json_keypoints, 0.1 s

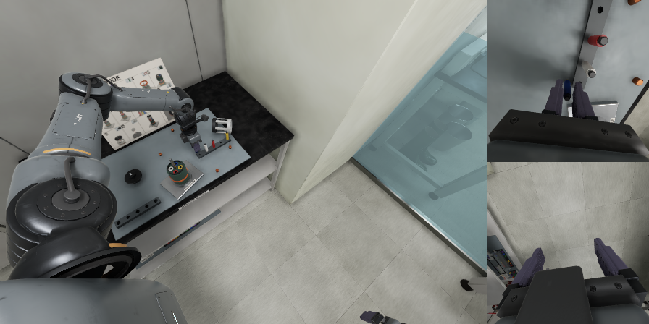R 455 -300 837, 0 0 -100, 0 -100 0, 94. L 330 635 837, 0 0 -100, 1 -100 0, 21. Base. Head 55 59. Camera 199 55 1623, 29 42 -86, 82 -58 0
{"right": {"points": [454.7, -300.5, 957.2, 454.7, -243.5, 837.2, 454.7, -357.5, 837.1]}, "left": {"points": [330.0, 635.9, 957.4, 329.7, 615.0, 837.4, 329.4, 656.0, 837.3]}, "base": [0.0, 0.0, 0.000], "head": [0.954, 1.037]}

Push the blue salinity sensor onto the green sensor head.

{"right": {"points": [454.7, -300.5, 957.1, 454.7, -243.4, 837.1, 454.7, -357.4, 837.1]}, "left": {"points": [330.0, 636.2, 957.2, 329.5, 625.7, 837.2, 329.4, 645.7, 837.1]}, "base": [0.1, 0.0, 0.000]}
